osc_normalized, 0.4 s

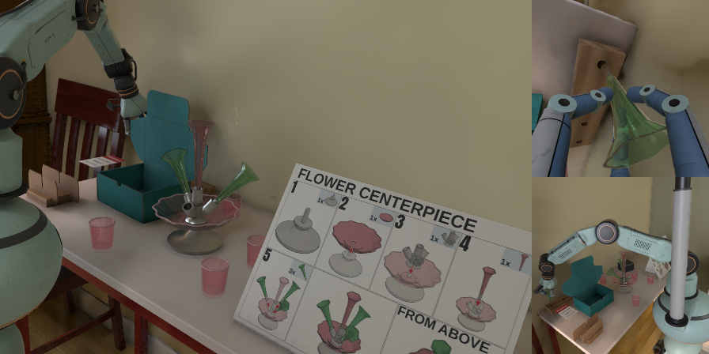R 631 352 910, 39 -7 -92, 90 -19 40, 20, tips 0 -18 146, 16 8 146, -16 9 146. Base. Camera -356 -841 1306, 77 55 -31, 61 -79 9

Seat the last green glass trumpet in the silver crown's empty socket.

[-0.096, -0.027, 0.427, 0.187, 0.072, -0.360, 0.94, 0.000, 0.021, -0.013, -0.021, -0.012, -0.013, 0.022, -0.016, -0.015, 0.000, 0.000, 0.000]
